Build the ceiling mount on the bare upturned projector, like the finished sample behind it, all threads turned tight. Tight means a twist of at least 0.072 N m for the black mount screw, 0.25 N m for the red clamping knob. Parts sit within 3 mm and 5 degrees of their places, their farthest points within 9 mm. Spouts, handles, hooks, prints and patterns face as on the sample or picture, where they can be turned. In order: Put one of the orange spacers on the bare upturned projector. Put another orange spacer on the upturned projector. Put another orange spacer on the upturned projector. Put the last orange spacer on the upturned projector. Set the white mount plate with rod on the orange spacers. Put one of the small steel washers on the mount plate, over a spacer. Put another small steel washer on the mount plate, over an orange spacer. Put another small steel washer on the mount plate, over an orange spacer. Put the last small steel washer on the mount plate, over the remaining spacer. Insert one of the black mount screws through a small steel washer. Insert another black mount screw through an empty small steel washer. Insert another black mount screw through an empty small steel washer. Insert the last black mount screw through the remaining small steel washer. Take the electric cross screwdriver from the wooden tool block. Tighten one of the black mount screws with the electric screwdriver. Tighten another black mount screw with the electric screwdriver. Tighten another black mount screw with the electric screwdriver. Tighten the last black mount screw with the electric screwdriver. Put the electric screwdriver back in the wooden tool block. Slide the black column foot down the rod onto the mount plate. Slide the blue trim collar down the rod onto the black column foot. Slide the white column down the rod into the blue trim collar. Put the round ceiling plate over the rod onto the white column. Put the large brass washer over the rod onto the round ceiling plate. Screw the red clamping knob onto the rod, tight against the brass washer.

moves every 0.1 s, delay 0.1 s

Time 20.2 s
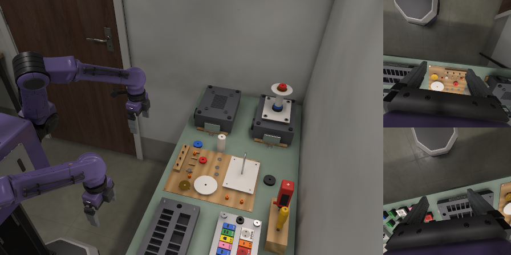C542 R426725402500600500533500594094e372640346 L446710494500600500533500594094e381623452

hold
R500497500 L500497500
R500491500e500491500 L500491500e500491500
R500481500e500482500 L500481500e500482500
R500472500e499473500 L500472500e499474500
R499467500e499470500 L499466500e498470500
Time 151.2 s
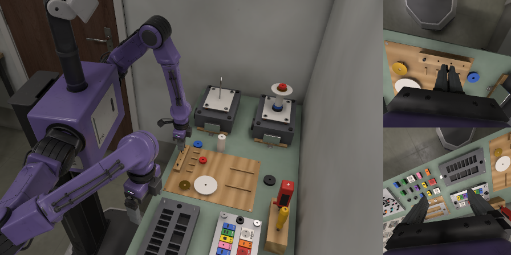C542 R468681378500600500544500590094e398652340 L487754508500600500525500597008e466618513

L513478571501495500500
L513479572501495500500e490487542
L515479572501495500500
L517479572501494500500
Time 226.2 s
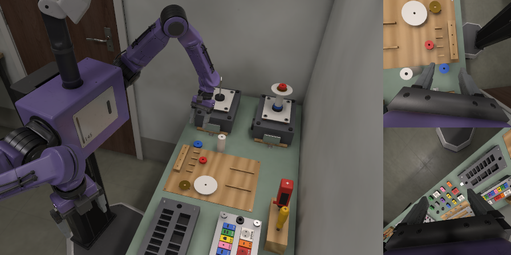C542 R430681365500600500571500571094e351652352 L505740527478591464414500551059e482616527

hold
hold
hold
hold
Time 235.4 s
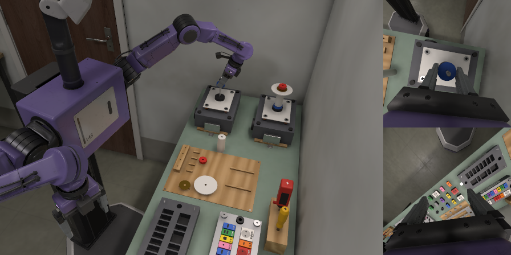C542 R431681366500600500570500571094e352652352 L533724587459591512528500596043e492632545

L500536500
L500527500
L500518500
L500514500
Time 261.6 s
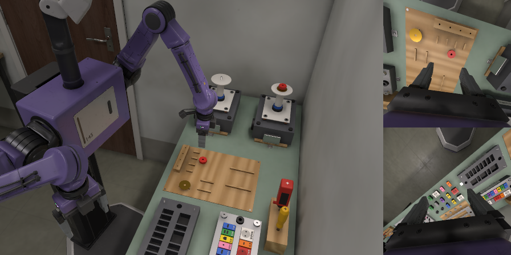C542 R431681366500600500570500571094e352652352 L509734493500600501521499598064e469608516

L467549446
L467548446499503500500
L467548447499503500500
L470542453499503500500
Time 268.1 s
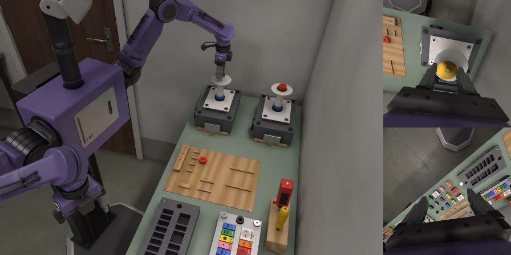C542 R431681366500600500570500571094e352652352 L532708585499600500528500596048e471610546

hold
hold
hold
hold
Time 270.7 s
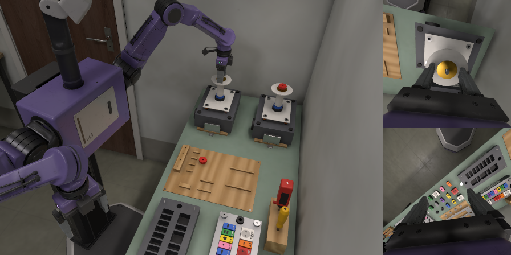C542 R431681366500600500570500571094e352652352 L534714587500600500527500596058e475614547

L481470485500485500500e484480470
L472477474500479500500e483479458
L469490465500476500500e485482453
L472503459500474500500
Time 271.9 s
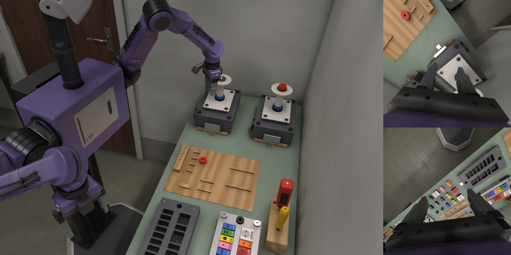C542 R431681366500600500570500571094e352652352 L519715558500600500460500592047e468607518

L494522461500474500500
L494522461499473500500e502510470
L495522461499473500500
L495523461499473500500
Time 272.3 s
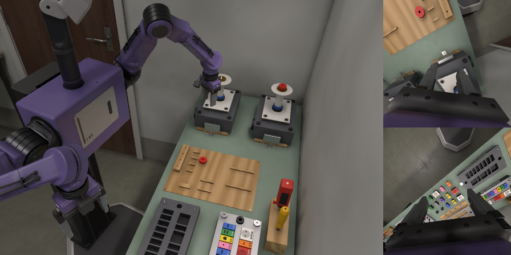C542 R431681366500600500570500571094e352652352 L517722546500600501437500577047e469609509

L495523461500474500500
L495523461500474500500
L495523461500474500500
L495523461500474500500e500509484
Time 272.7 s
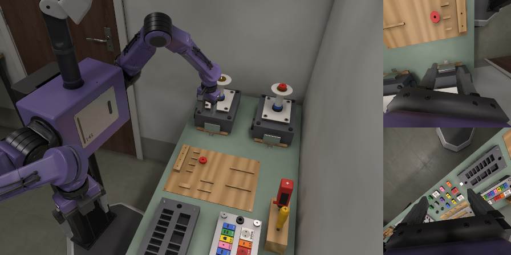C542 R431681366500600500570500571094e352652352 L516729534500600501418499557047e469613500

L494525461499474500500e501508488
L494526460499474500500e503506493
L494528460499473500500e505508492
L495529460500473500500e508510493
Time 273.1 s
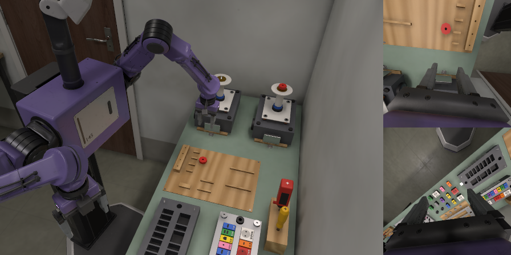C542 R431681366500600500570500571094e352652352 L514736522500600500405499532047e469616495

L495531459500473499500e509513491
L495535459500474499500e513516492
L495540460499474499500e515522489
L496541466499476500500e517525488
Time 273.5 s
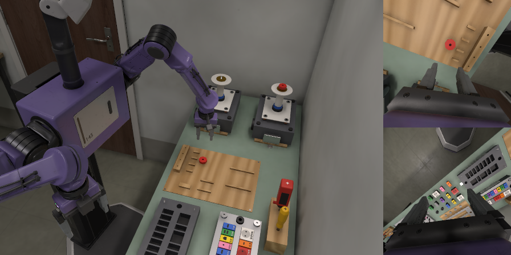C542 R431681366500600500570500571094e352652352 L513746510500600501400500504047e472620492

L497539475499480500500e517526490
L498530484500486500500e514521494
L499519492e509513497
hold
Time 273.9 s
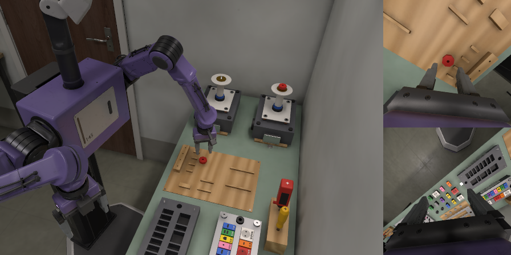C542 R431681366500600500570500571094e352652352 L511758501500600500402500481047e477627489

hold
hold
hold
hold
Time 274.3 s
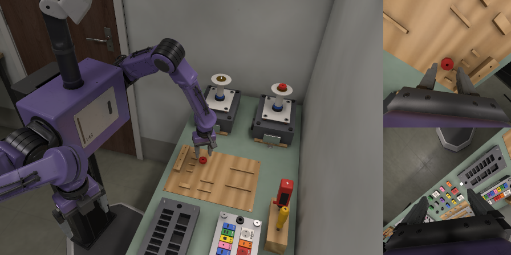C542 R431681366500600500570500571094e352652352 L511760500500600500402500479047e478629489

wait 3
L500509500
L500517500
L500524500
L500525500
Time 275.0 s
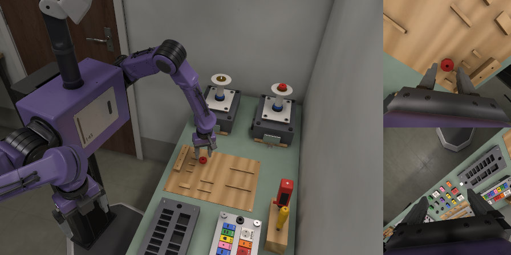C542 R430681366500600500570500571094e352652352 L511763500500600500402500479047e479630489

L500522500
L499518500
hold
hold
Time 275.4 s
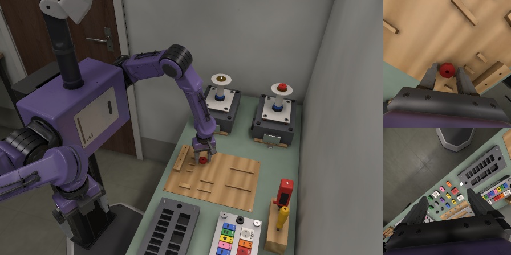C542 R431681366500600500570500571094e352652352 L511769500500600500402500479047e484635490

hold
hold
hold
L500500500500499500460
L500500500500499500460
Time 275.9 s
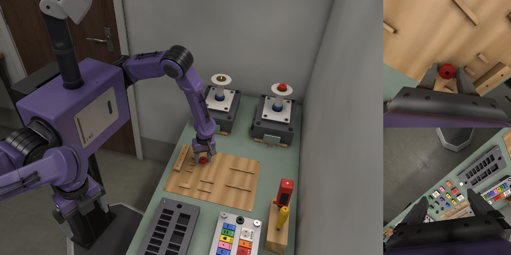C542 R431681366500600500570500571094e352652352 L511770500500600500402500479047e485636491

L500500500500500500460
L500500500500500500490
L500500500500500500490
L500500500500500500490
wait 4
L500490500
L500479501500499500500
L501463503500493500500
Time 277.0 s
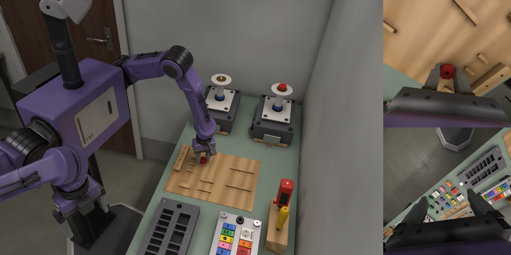C542 R431681366500600500570500571094e352652352 L511770500500600500402500478035e484636490

L502452507500487500500
L504445515500481500500e470463502
L505444523500477500500e473463510
L507448530500475500500e478466517
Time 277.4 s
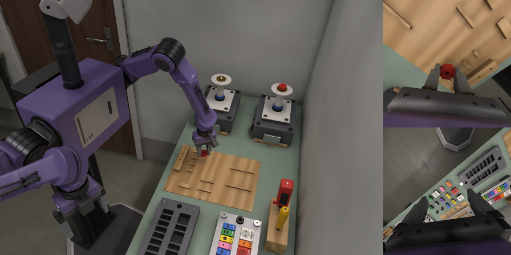C542 R431681366500600500570500571094e352652352 L512757502500600500405500468035e477627489

L508453535500474501500
L509458538500474501500
L510462540500474501500
L510466541500473500500
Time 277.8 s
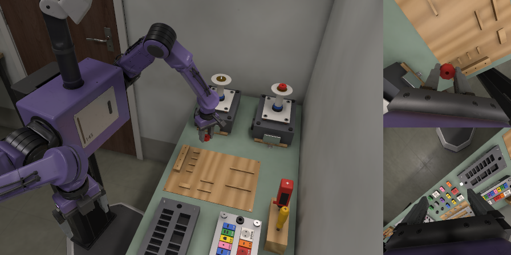C542 R431681366500600500570500571094e352652352 L514742511500600500417500445035e471618494

L510469542500473500500
L510471543501473500500
L511473543501474500500
L511474543501474500500
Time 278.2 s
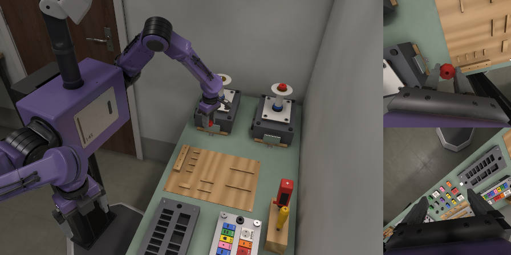C542 R431681366500600500570500571094e352652352 L517732524500600500436500423035e469614498

L511475543501474500500
L511476543500474500500
L511477543500474500500
L511477544500474500500
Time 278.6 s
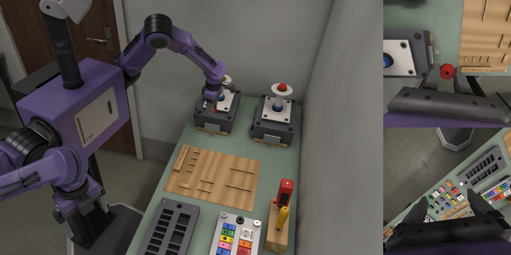C542 R431681366500600500570500571094e352652352 L521724537500600500459500409035e470613501

L511477545500474500500e513505508
L511476545501474500500
L511476545501474500500
L511475546501474500500
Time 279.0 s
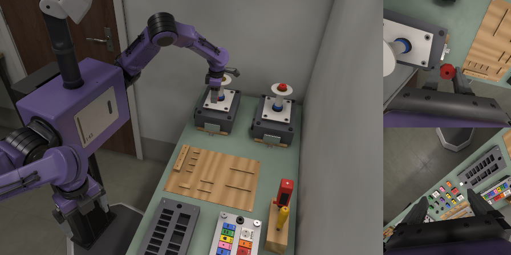C542 R431681366500600500570500571094e352652352 L524717550500600499486499401035e473614505

L512475547500474500500
L512474550500474500500
L512473551500474500500
L513472553500474500500
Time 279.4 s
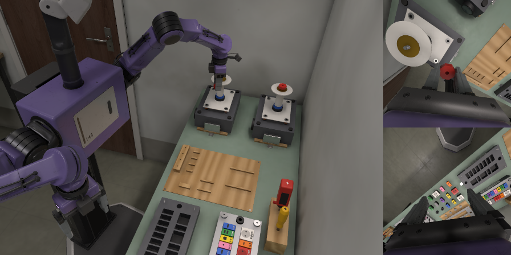C542 R431681366500600500570500571094e352652352 L528710564500600500513500401035e477615511

L513472553501475500500e519513525
L510476546501479500500e525524512
L506483537500483501500e536543493
L505487526500489500500e547570477
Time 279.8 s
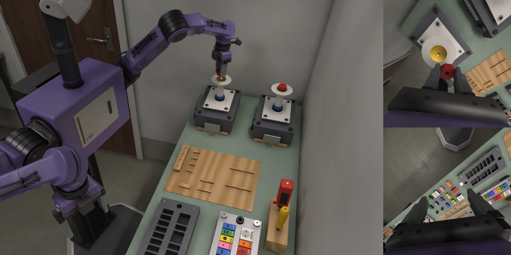C542 R431681366500600500570500571094e352652352 L532701580500600499539500408035e483618519

L506490515501495499500e541569476
L507493507e527551483
hold
hold
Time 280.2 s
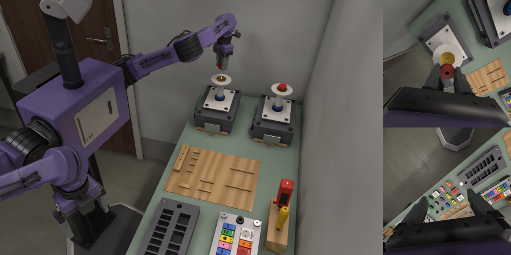C542 R431681366500600500570500571094e352652352 L534698587500600500548500412035e495636513

hold
hold
hold
hold
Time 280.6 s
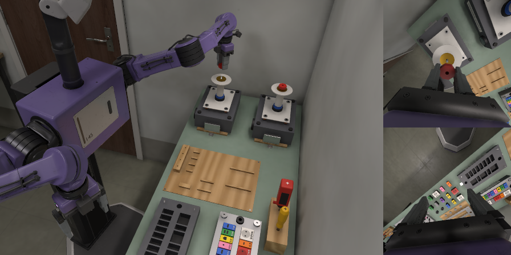C542 R430681366500600500570500571094e352652352 L534697587500600500547500412035e496638512

hold
hold
hold
hold
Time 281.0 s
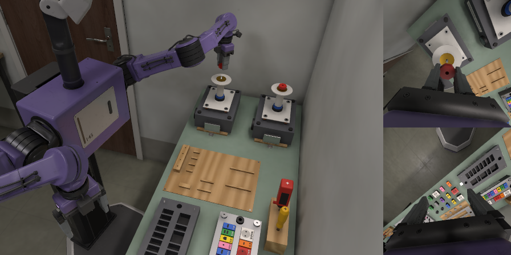C542 R431681366500600500570500571094e352652352 L534698587500600500547500412035e496638512

L499509500500499501500
L499518500
L499527500
L500529500
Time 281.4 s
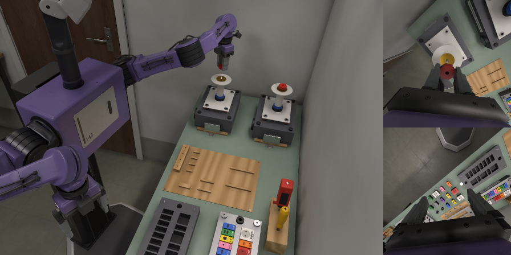C542 R431681366500600500570500571094e352652352 L534699587500600500547500412035e496639512

L500525500e505513499
L500520500e505513499
L500514500
L500510500
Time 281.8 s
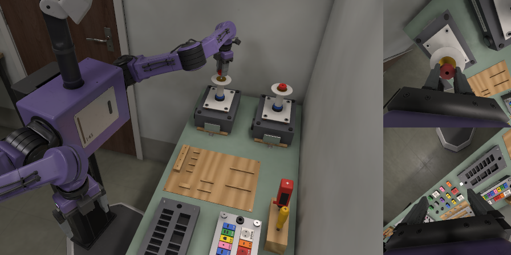C542 R431681366500600500570500571094e352652352 L534708587499600500548500412035e497643512

L500509500
L500508500
hold
hold
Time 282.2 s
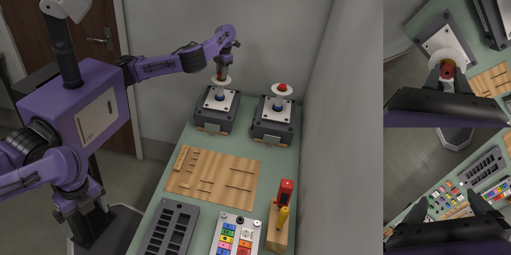C542 R431681366500600500570500571094e352652352 L534711587499600500548500412035e498645512

hold
hold
hold
L499501500500523500500
L499501500500546500500e501504499
